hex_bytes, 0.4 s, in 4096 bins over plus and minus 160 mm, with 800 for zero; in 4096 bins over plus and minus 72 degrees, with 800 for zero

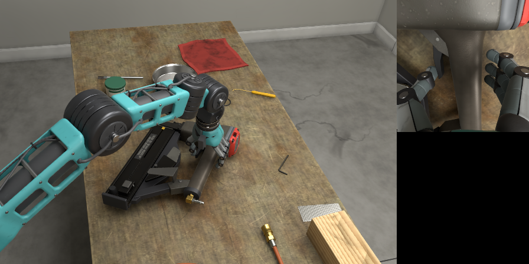R 84 868 860, 8 99 8, 94 -5 -34, 61, tips 0 -40 122, 19 36 124, 0 36 123, -19 36 123. Camera 909, 5 67 74, 100 -7 0

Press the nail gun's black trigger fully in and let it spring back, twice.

8018067C58008008004FA8007D080180081080280080F801800819801
